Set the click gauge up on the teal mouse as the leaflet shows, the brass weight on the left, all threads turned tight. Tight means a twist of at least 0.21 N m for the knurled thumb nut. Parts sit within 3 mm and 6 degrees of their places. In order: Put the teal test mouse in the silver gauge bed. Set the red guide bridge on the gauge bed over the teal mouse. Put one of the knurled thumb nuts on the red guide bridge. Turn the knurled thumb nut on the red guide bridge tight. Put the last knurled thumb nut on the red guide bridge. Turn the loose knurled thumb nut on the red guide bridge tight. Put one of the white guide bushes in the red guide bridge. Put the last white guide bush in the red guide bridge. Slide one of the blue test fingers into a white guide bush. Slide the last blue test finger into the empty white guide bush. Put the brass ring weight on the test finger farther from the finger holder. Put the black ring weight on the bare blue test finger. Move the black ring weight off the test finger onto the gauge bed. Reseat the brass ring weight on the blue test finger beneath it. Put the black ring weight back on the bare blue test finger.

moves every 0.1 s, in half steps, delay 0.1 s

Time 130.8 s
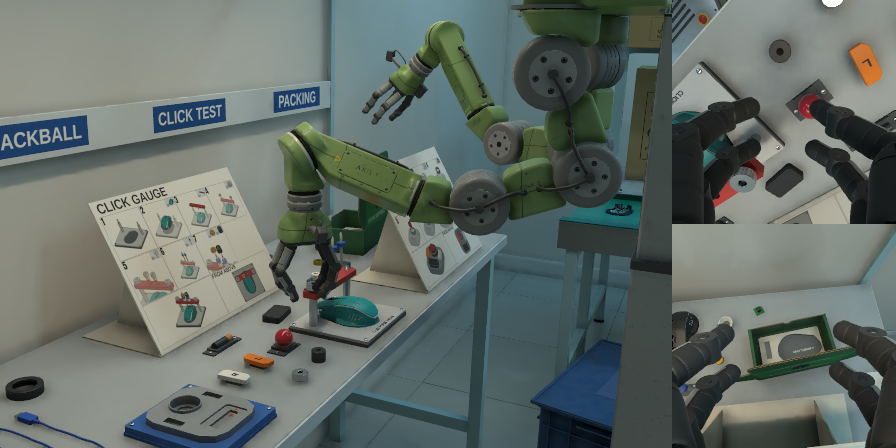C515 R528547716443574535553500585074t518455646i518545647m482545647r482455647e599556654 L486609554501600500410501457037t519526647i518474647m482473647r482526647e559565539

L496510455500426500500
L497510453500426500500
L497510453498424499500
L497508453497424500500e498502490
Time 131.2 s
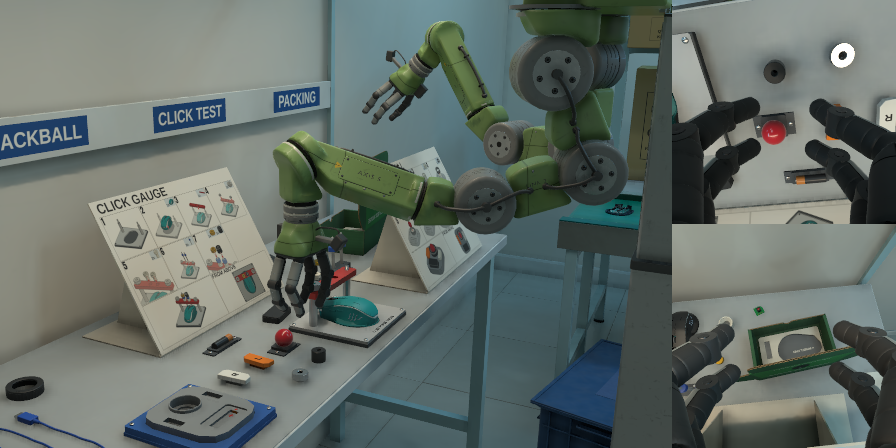C515 R528547716443574535553500585074t518455646i518545647m482545647r482455647e599556654 L484612544501600501447501415037t519526647i518474647m482473647r482526647e560563537

L494508454499424502500e498508490
L495510452500424500500
L495510449500424500500
L496512448500424500500
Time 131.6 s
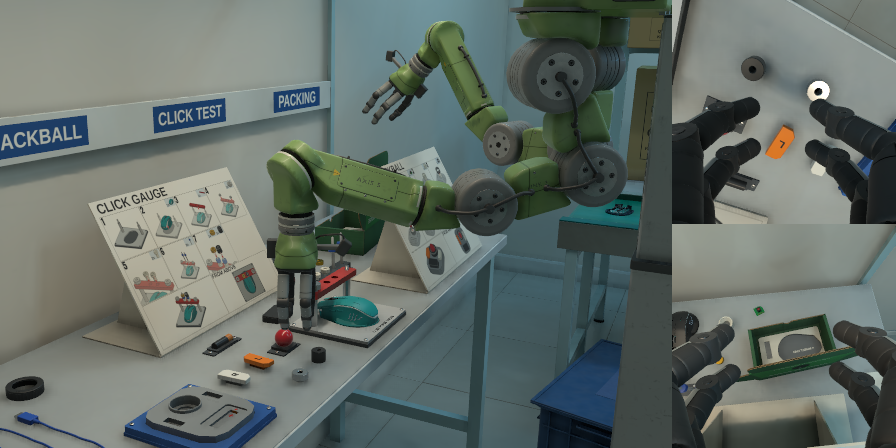C515 R528547716443574535553500585074t518455646i518545647m482545647r482455647e598557655 L483614532501600501509501400037t519526647i518474647m482473647r482526647e559563534

Re500498500 L498514446499426502500e492510488
L497522451499428502500e492514488
Re500498500 L496530461500432500500e492512491
L498536477500452500500
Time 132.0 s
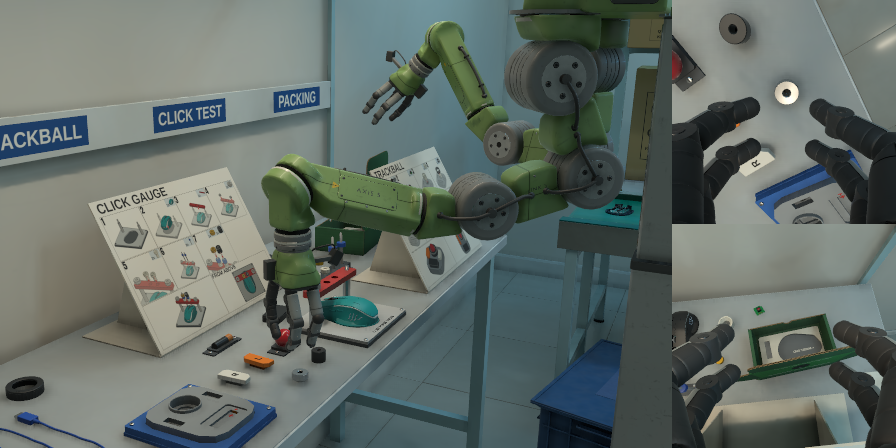C515 R528547716443574535553500585074t518455646i518545647m482545647r482455647e599557655 L482618523500600501554500416037t519526647i518474647m482473647r482526647e558564532

L500538490497474500500
L501522496499490502500
L503506500
hold
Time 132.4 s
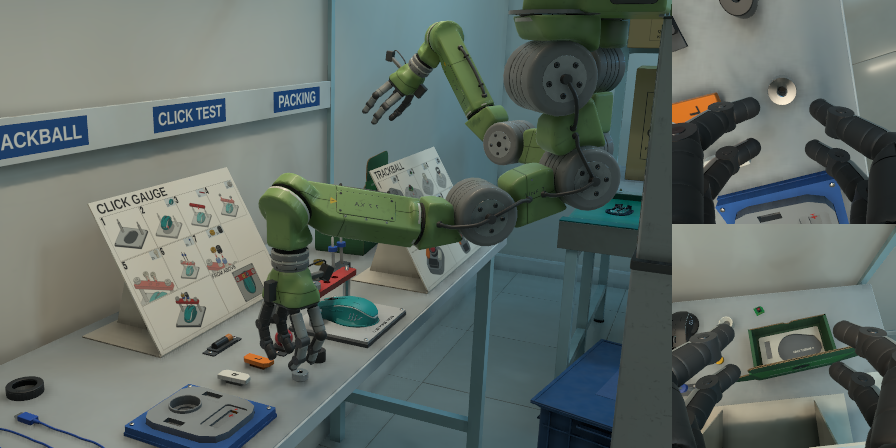C515 R528547716443574535553500585074t518455646i518545647m482545647r482455647e599556654 L481625521500600500568500427037t519526647i518474647m482473647r482526647e557567531

hold
L502512501
L500528503
L500536503
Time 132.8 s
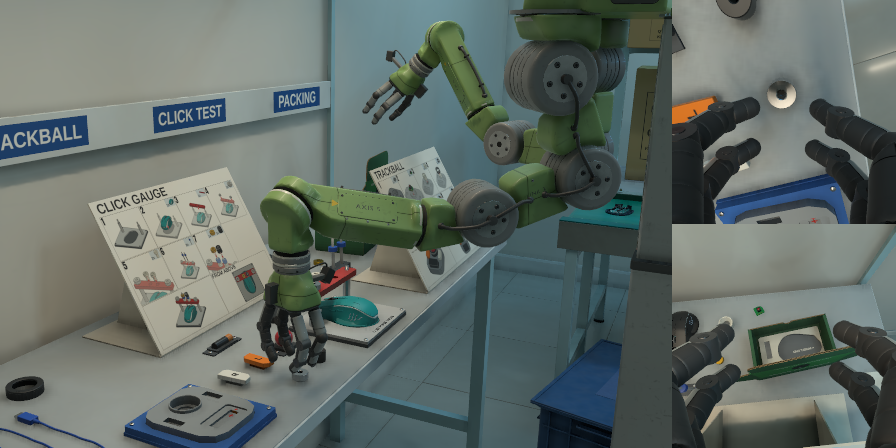C515 R528547716443574535553500585074t518455646i518545647m482545647r482455647e599556654 L482627521500600500568500427037t519526647i518474647m482473647r482526647e558567531

L502536501
L503528500
L501520498499502502500
hold
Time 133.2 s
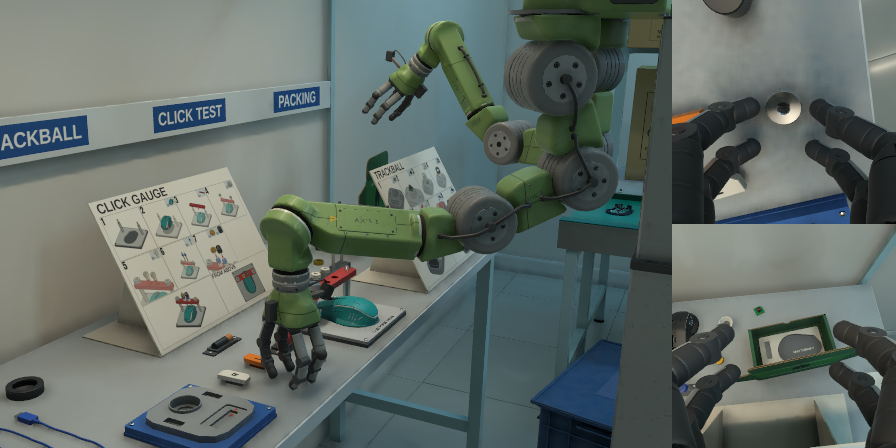C515 R528547716443574535553500585074t518455646i518545647m482545647r482455647e599556654 L481634521500600500568500426037t519526647i518474647m482473647r482526647e558570531

L503502500500500500500
L503500500
Lt500495500i500505500m500506500r500495500
Lm500510500
Lt500495500i500505500m500505500r500495500
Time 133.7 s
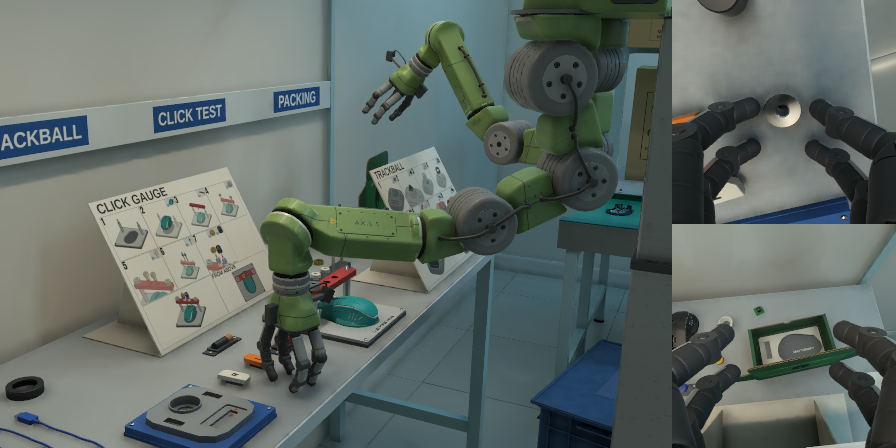C515 R528547716443574535553500585074t518455646i518545647m482545647r482455647e599556654 L481635521500600500568500426035t519526647i518474647m482474647r482525647e558570531

Lt500495500i500506500m500505500r500495500
Lt500495500i500505500m500504500r500495500
Lt500498499i500504499m500503499r500498499
Lt500496498i500508497m500507498r500494498
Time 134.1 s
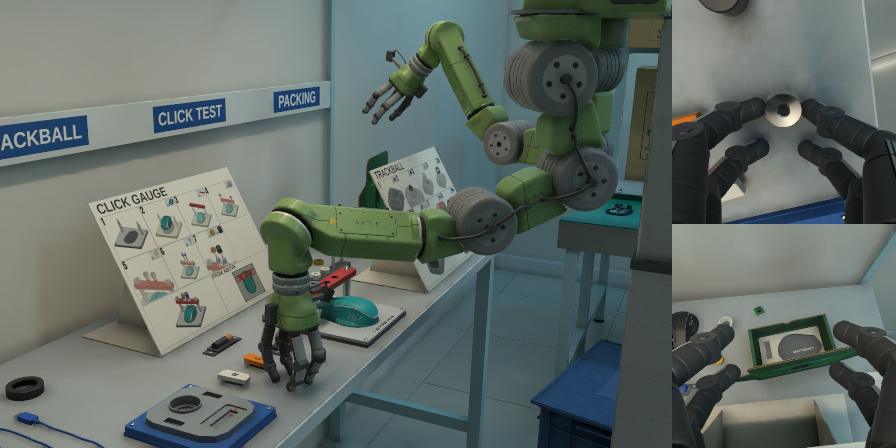C515 R528547716443574535553500585074t518455646i518545647m482545647r482455647e599556654 L481634521500600500568500426025t519519647i518478647m482481647r482519647e558570531

Lt500494497i500511496m500509496r500492497
hold
Lt500493498i500510497m500506498r500495498
hold
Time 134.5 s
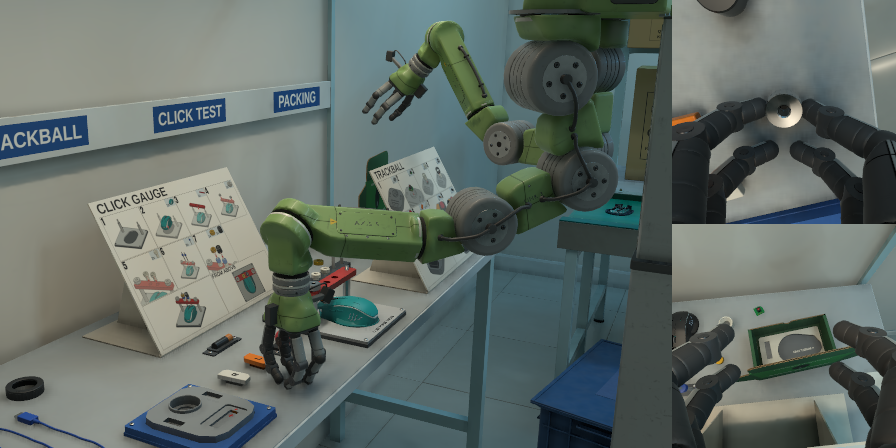C515 R528547716443574535553500585074t518455646i518545647m482545647r482455647e599556654 L481635521500600500568500426022t519519646i518480646m482490643r482511644e558571531

Lm500501500
hold
L502486501500498500500
L502466501500496500500
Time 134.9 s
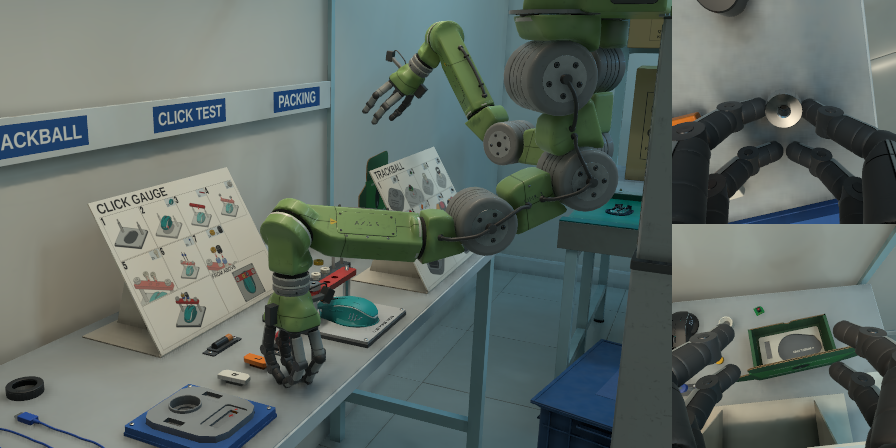C515 R528547716443574535553500585074t518455646i518545647m482545647r482455647e599556654 L481635521500600500568500426022t519518646i518480646m482492643r482510643e558571531

L500444513500488500500
L500426531500474500500
L499420551500464500500
L499422567500458500500
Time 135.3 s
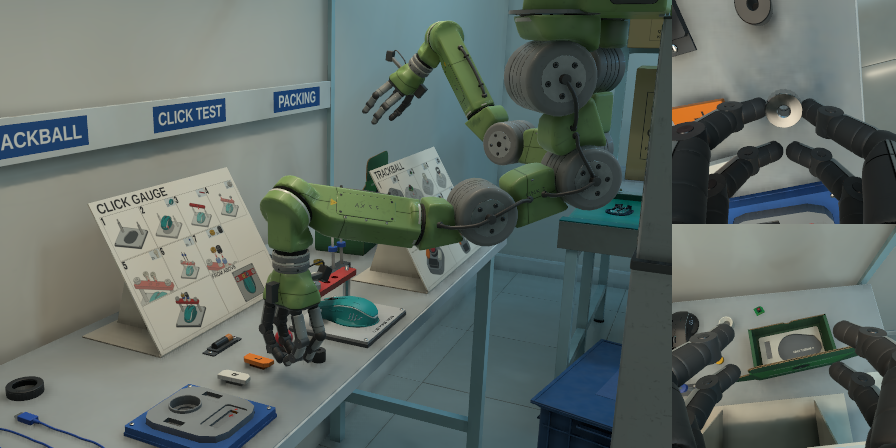C515 R528547716443574535553500585074t518455646i518545647m482545647r482455647e599556654 L481621526500600500577500436022t519519646i518480646m482492643r482510643e558563533

L500426575500454500500
L504430581501448498500
L508440584501444498500
L516452591501442498500
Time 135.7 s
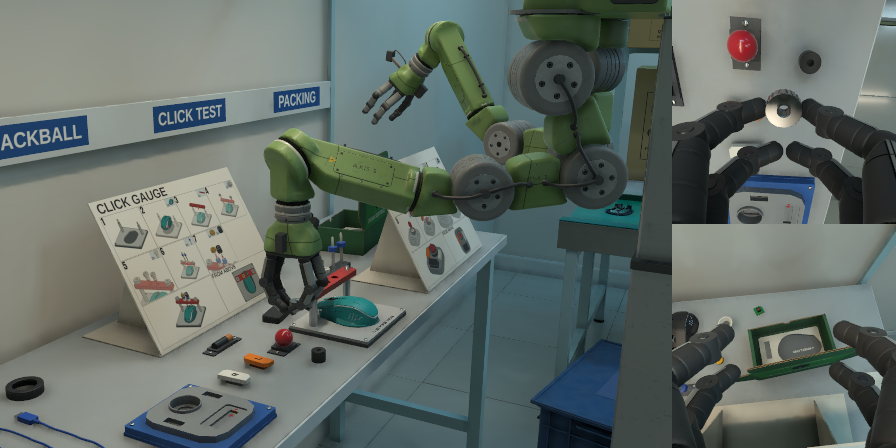C515 R528547716443574535553500585074t518455646i518545647m482545647r482455647e599556654 L481608540500600499593500463022t519519646i518480646m482492643r482510643e557557536

L525468596503440500500
L531482598502440501500
L535492599500440500500
L538498599501442498500
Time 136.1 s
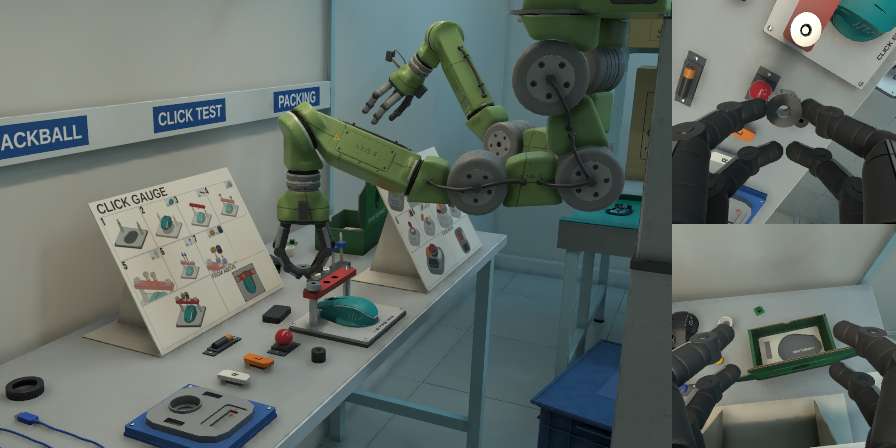C515 R528547716443574535553500585074t518455646i518545647m482545647r482455647e599556654 L486601561500600499600500506022t519519646i518480646m482492643r482510643e558557541

L542498597503444500500
L548498593503446500500
L554498588503448500500
L562498582501450498500
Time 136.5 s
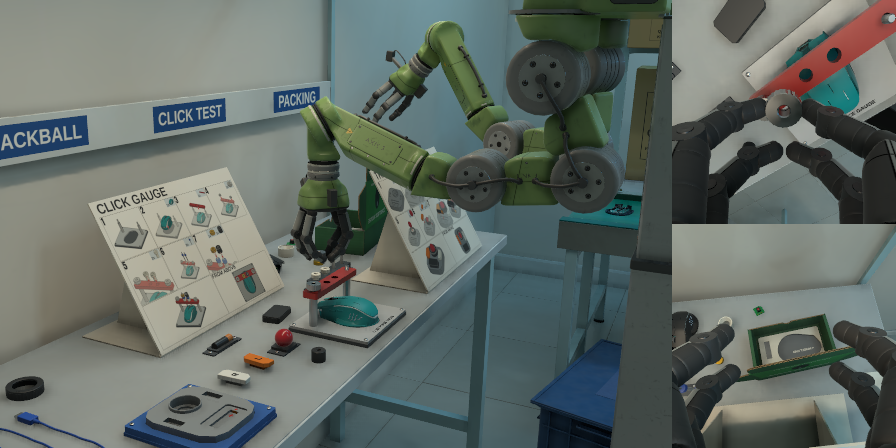C515 R528547716443574535553500585074t518455646i518545647m482545647r482455647e599556654 L496600584500600499587500550022t519519646i518480646m482492643r482510643e561557547

L566500577501454498500
L567506573502458501500
L552516556502466501500
L528530528501480498500
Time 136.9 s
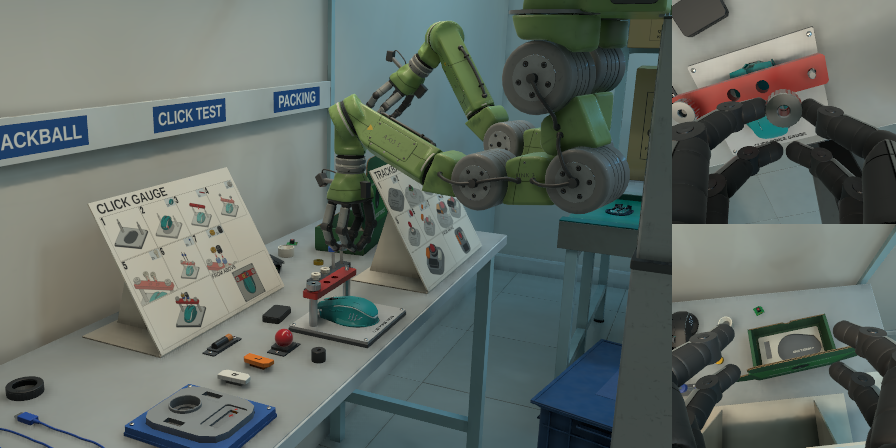C515 R528547716443574535553500585074t518455646i518545647m482545647r482455647e599556654 L510601601499600499566501575022t519519646i518480646m482492643r482510643e565558550

L509530508501490498500
L501516498
hold
hold
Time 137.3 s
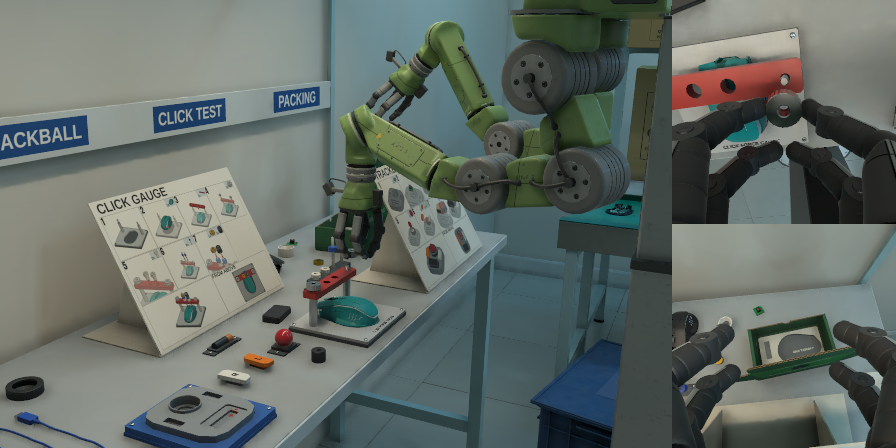C515 R528547716443574535553500585074t518455646i518545647m482545647r482455647e599556654 L512606603500600499560501580022t519519646i518480646m482492643r482510643e566559551

hold
L495508503
L487516510
L488516508
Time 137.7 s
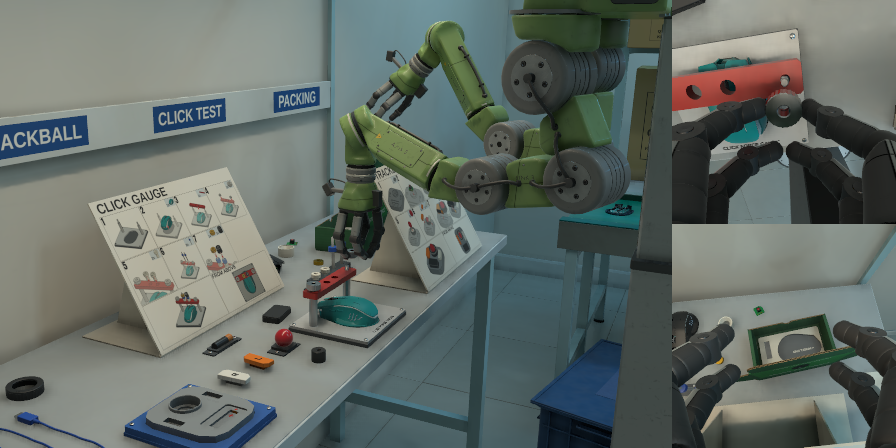C515 R528547716443574535553500585074t518455646i518545647m482545647r482455647e599556654 L511608604500600499561500580022t519519646i518480646m482492643r482510643e564560552

L495512503
L498512499
L500512497
L501512498
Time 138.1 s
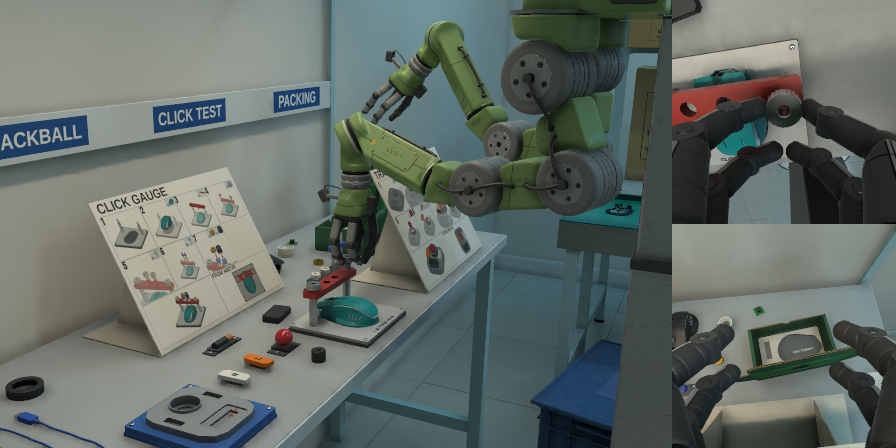C515 R528547716443574535553500585074t518455646i518545647m482545647r482455647e599556654 L509610605500600499561500579022t519519646i518480646m482492643r482510643e564561552

L501510498
L501506498
hold
L503500497
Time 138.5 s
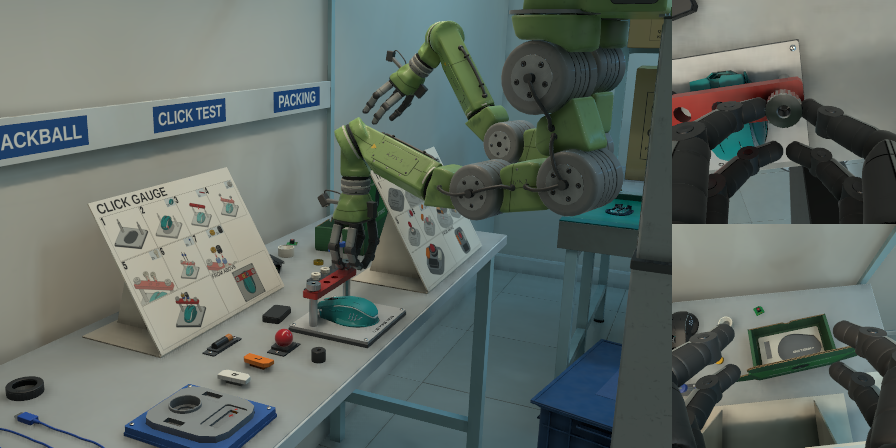C515 R528547716443574535553500585074t518455646i518545647m482545647r482455647e599556654 L509612605500600500561500579022t519518646i518480646m482492643r482510643e564562552

hold
L500500497500508500500
L495500493502546501500
L492500488502588501500
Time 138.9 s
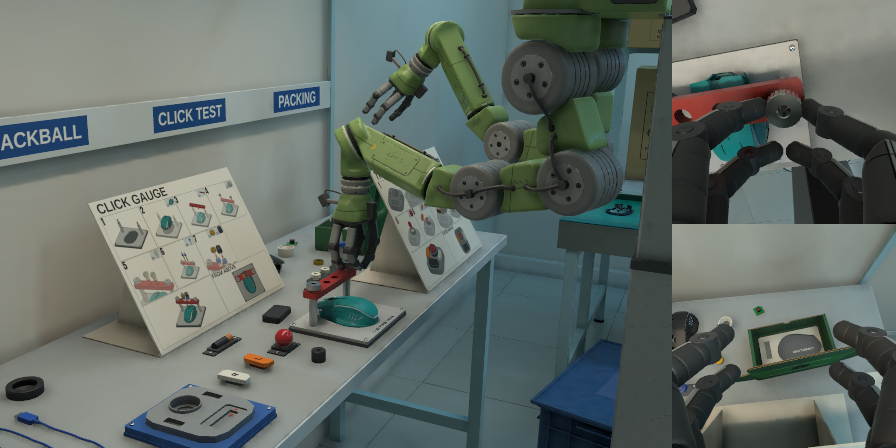C515 R528547716443574535553500585074t518455646i518545647m482545647r482455647e599556654 L509613605500600500566500575022t519518646i518480646m482492643r482510643e564562552

L488500490500608500500
L485500493500612500500
L484498497500612500500
L484498500500612500500
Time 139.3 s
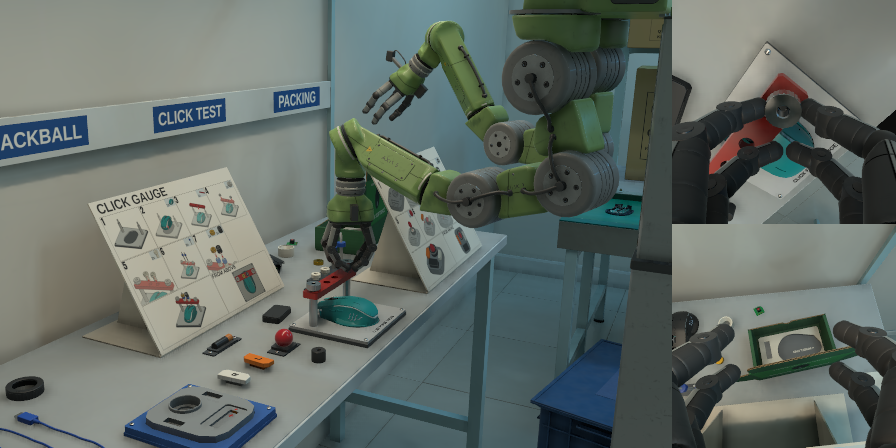C515 R528547716443574535553500585074t518455646i518545647m482545647r482455647e599556654 L506613603500600501600500506022t519518646i518480646m482492643r482510643e563565552

L486500504500612500500
L486500507502614501500
L490498510500612503500
L493498512499612502500
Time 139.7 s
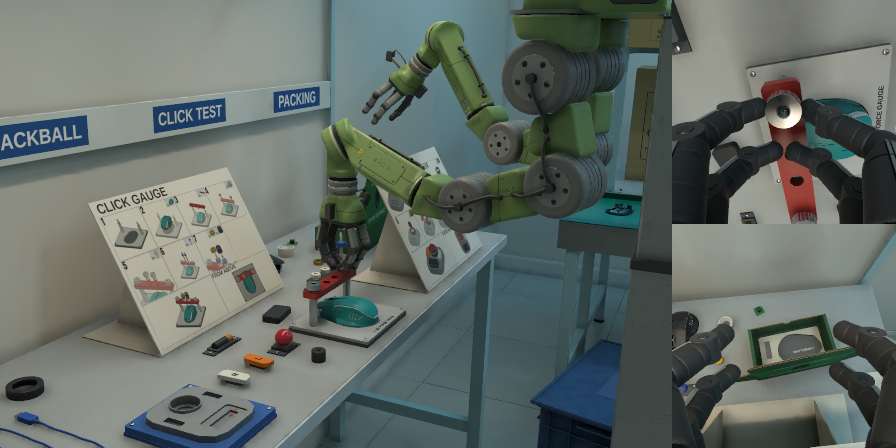C515 R528547716443574535553500585074t518455646i518545647m482545647r482455647e599556654 L502613605500600501572501430022t519518646i518480646m482492643r482510643e559568554

L496498515499612502500
L499498517500612500500
L503498515500612500500
L507498516500612500500
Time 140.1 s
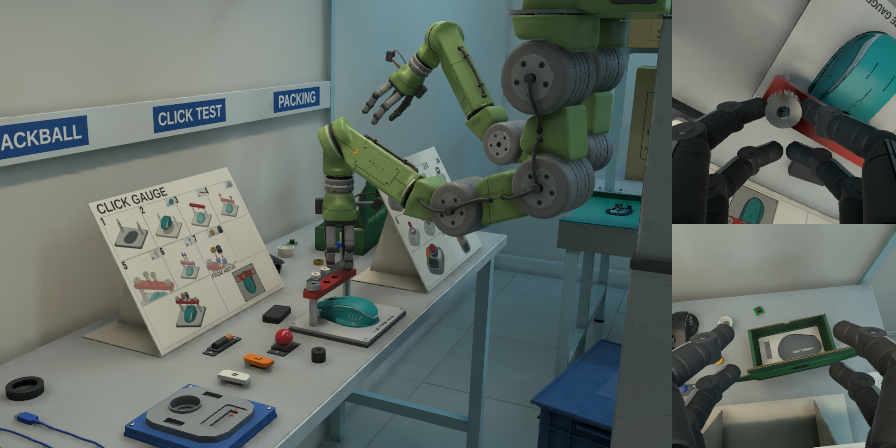C515 R528547716443574535553500585074t518455646i518545647m482545647r482455647e599556654 L501613608500600500496500400022t519518646i518480646m482492643r482510643e557571557

L511500515502612501500e497506510
L513500513502612501500e501500508
L515498510499612502500e503498505
L518498507499612502500e503500505
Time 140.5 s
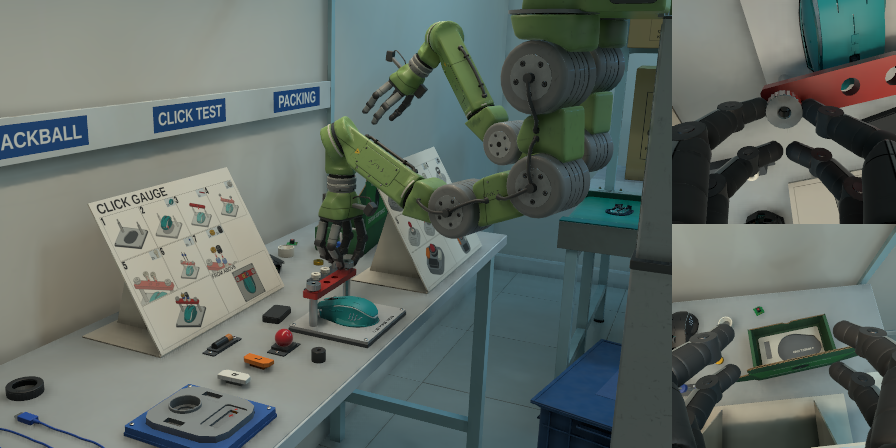C515 R528547716443574535553500585074t518455646i518545647m482545647r482455647e599556654 L503613611500600501423500436022t519519646i518481646m482492643r482510643e556572559

L520500504500612500500e507500501
L520500501500612500500e507500498
L519498495500612500500
L519498492500612500500
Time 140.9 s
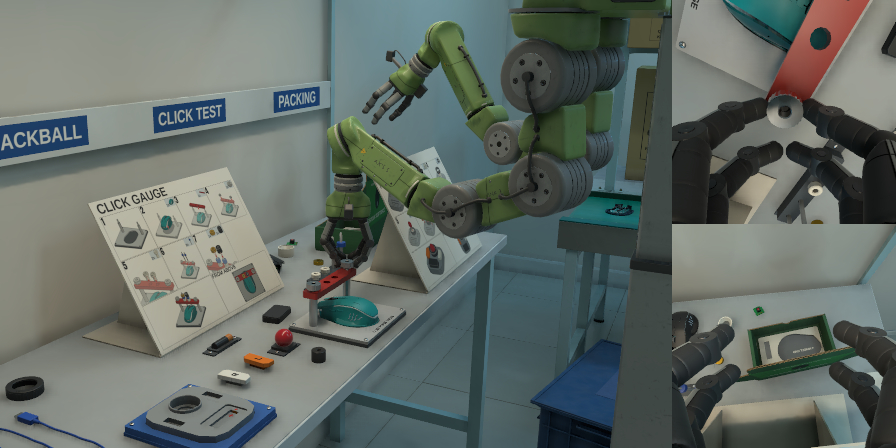C515 R528547716443574535553500585074t518455646i518545647m482545647r482455647e599556654 L506613612500600500401500514022t519519647i518481646m482492643r482510643e558572559

L517500488500612500500
L516498487500612500500
L513498485500610500500
L510500482500610500500
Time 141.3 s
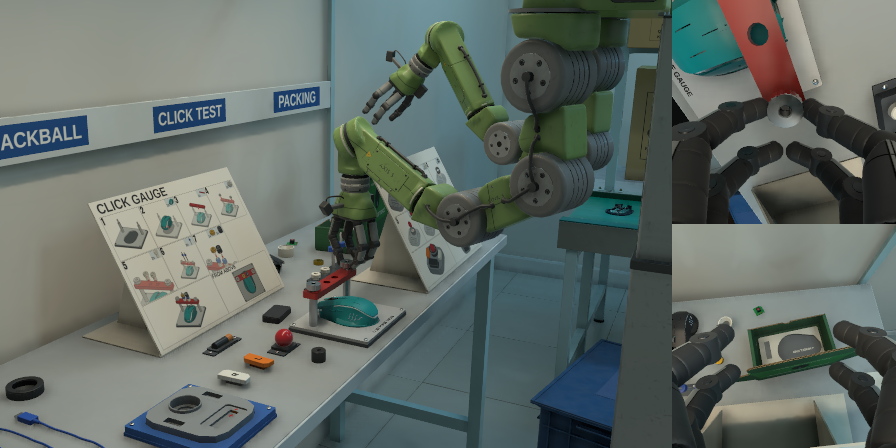C515 R528547716443574535553500585074t518455646i518545647m482545647r482455647e599556654 L509613610500600500444500583022t519519647i518481646m482492643r482510643e560576558

L505498481500612500500t500492497i500508498
L504498483500604500500t500494498i500506498
L502500488500564500500t500498499i500502499
L502498494500524500500t500501500i500500499r500501500
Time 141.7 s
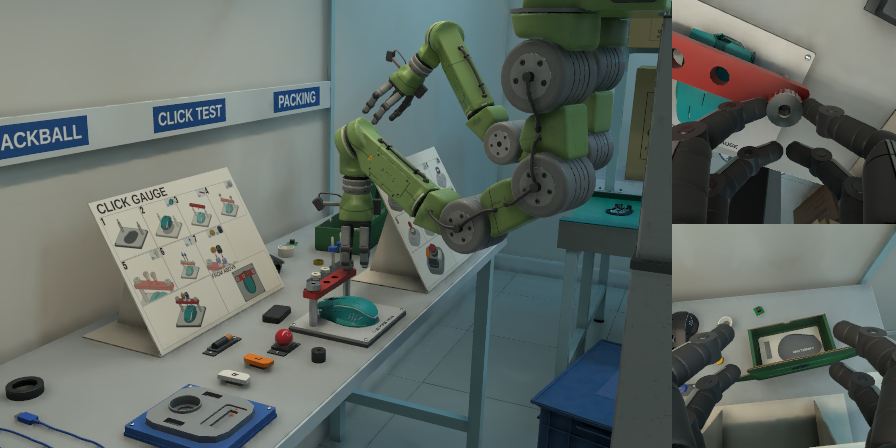C515 R528547716443574535553500585074t518455646i518545647m482545647r482455647e599556654 L510613607500600501520499598023t519519646i518480646m482492643r482510643e561578556

L503498497t500502500i500499500m500498500r500502500
Lt500502500i500498500m500497500r500503500
Lt500503500i500498500m500496500r500503500
Lt500505500i500495500m500491501r500508501
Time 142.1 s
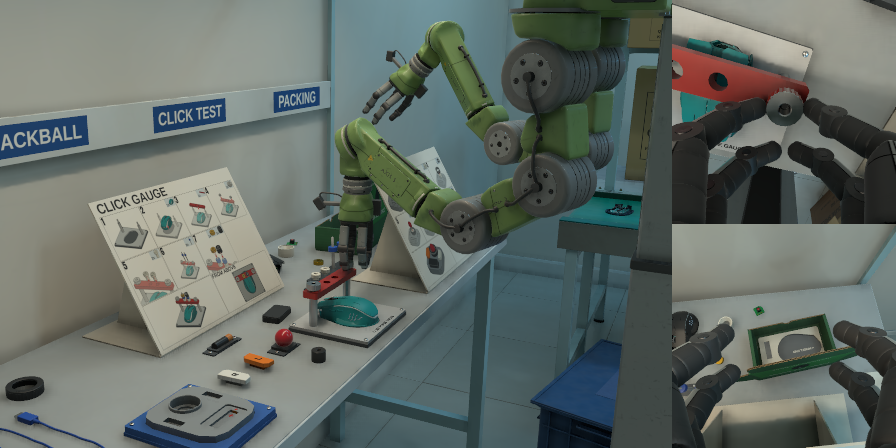C515 R528547716443574535553500585074t518455646i518545647m482545647r482455647e599556654 L510613607500600500522500598027t519522647i518479646m482490643r482512643e561578556

Lt500503500i500496500m500488502r500510502
Lm500489503r500510503
Lt499500500m500492502r500507502
L500498500500492500500m500495502r500505502
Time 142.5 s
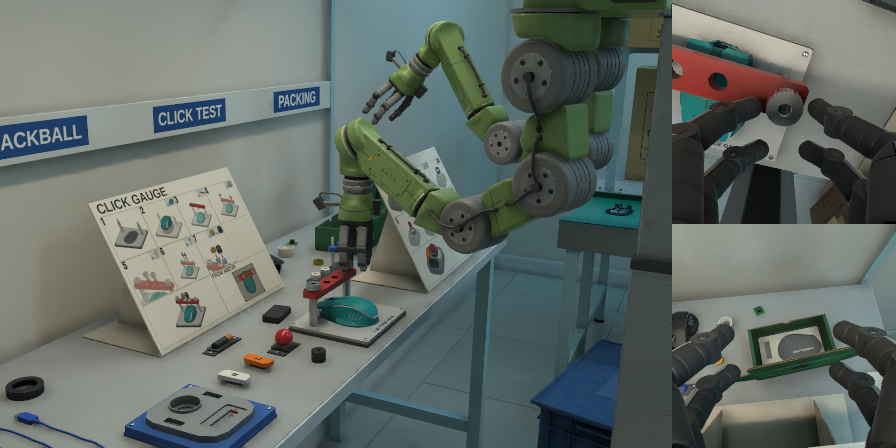C515 R528547716443574535553500585074t518455646i518545647m482545647r482455647e599556654 L510613607500600500522500598034t519525647i518475646m482478646r482522646e561578556

L501500506500452500500m500497501
L501502511500408500500
L499500514500388500500m500499500
L496498515500384500500
